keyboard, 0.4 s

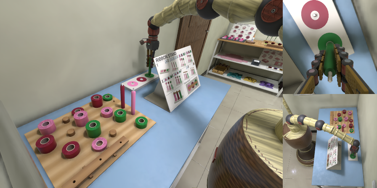R 87 371 954, 0 100 0, -44 0 90, 18. Base. Camera 1262, 3 55 83, 100 -5 0

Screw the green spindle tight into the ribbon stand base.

> e51 z11
